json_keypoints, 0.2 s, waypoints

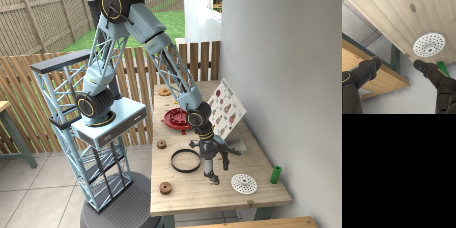R 703 101 148, 38 3 -92, 0 100 4, 60, tips 0 -45 176, 30 122 160, 0 39 178, -30 122 160. Base. Camera 925 -468 829, -53 65 -54, 79 60 -6
{"arm": {"points": [657.2, 96.8, 259.0, 703.0, 60.9, 146.8, 702.9, 140.7, 149.6], "thumb": [0.0, -44.6, 175.9], "index": [30.3, 121.9, 159.6], "middle": [0.0, 38.6, 177.9], "ring": [-30.3, 121.9, 159.6]}, "base": [0.0, 0.0, 0.000]}

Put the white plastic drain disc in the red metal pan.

{"arm": {"points": [664.1, 134.6, 234.5, 715.7, 100.0, 124.7, 715.4, 178.0, 127.7], "thumb": [0.0, -41.6, 175.9], "index": [30.3, 125.3, 156.1], "middle": [0.0, 39.1, 178.1], "ring": [-30.3, 125.3, 156.1]}}
